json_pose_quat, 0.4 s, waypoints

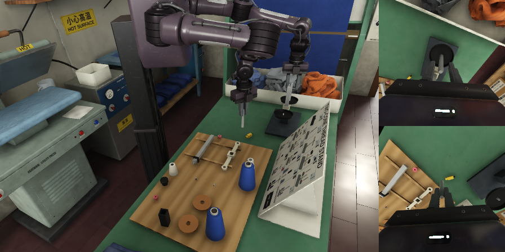R 358 -41 151, 1 0 -100, 88 48 1, 11. L 621 153 176, -3 -7 -100, 99 -16 -2, 34. Base. Camera 235 -1002 756, -11 81 -57, 99 7 -9
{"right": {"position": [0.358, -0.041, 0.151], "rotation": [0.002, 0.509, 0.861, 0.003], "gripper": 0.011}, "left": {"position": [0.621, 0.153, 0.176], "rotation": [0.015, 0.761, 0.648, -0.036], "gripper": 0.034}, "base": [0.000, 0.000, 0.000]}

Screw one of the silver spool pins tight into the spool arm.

{"right": {"gripper": 0.000}, "left": {"position": [0.622, 0.154, 0.176], "rotation": [0.002, 0.387, 0.921, -0.040]}}
